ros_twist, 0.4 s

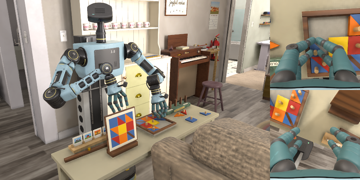R 407 -135 934, 33 14 -93, 38 -93 0, 69, tips 19 -43 131, 19 43 131, -19 43 131, -19 -43 131. L 480 125 828, 36 -3 -93, -8 -100 0, 0, tips 19 8 130, 19 -6 130, -19 -10 132, -19 13 132. Base. Camera 1298 -841 1407, -70 64 -31, 68 74 0

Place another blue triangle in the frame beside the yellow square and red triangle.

right_twist: {linear: {x: 0.000, y: 0.000, z: 0.000}, angular: {x: 0.00, y: 0.00, z: 0.00}}
right_gripper: {position: 0.069}
right_thumb: {thumb_x: 0.000, thumb_y: 0.000, thumb_z: 0.000}
right_index: {index_x: 0.000, index_y: 0.000, index_z: 0.000}
right_middle: {middle_x: 0.000, middle_y: 0.000, middle_z: 0.000}
right_ring: {ring_x: 0.000, ring_y: 0.000, ring_z: 0.000}
left_twist: {linear: {x: -0.001, y: -0.001, z: 0.004}, angular: {x: 0.00, y: 0.00, z: 0.00}}
left_gripper: {position: 0.029}
left_thumb: {thumb_x: 0.000, thumb_y: 0.044, thumb_z: 0.005}
left_index: {index_x: 0.000, index_y: -0.053, index_z: 0.004}
left_middle: {middle_x: 0.000, middle_y: -0.053, middle_z: 0.006}
left_ring: {ring_x: 0.000, ring_y: 0.046, ring_z: 0.007}
cmd_vel: {linear: {x: 0.000, y: 0.000}, angular: {z: 0.000}}
